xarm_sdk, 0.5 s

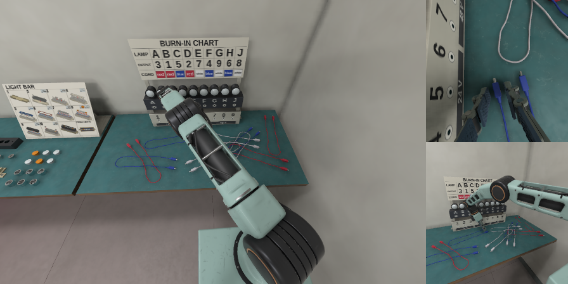R 664 196 25, 7 -37 -93, -98 -18 0, 30. Camera -3 130 708, 64 -4 -77, -6 -100 0
arm.set_servo_cartesian([663.9, 196.0, 24.6, 179.9, -22.3, -79.8])
arm.set_gripper_position(184)

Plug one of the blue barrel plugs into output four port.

arm.set_servo_cartesian([663.7, 196.1, 25.6, 179.9, -22.4, -79.7])
arm.set_gripper_position(61)
